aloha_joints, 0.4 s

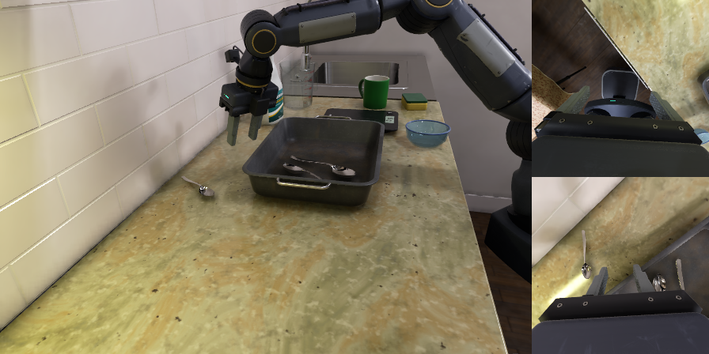R joints 33 33 14 57 -40 72 63, 532 -562 1013, 11 -28 -95, -98 -19 -6, 46. L joints -45 25 -9 69 -12 98 36, 415 28 1170, 0 0 -100, 0 -100 0, 110. Torso joints 478. Camera 840 163 1316, -39 -80 -46, -88 46 -5
[-0.786, 0.439, -0.161, 1.208, -0.215, 1.707, 0.626, 1.00, 0.571, 0.572, 0.248, 1.002, -0.706, 1.258, 1.094, 0.42, 0.478]

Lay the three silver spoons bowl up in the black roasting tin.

[-0.787, 0.439, -0.161, 1.208, -0.215, 1.707, 0.626, 1.00, 0.435, 0.846, 0.149, 0.685, -0.844, 1.208, 1.192, 0.42, 0.478]
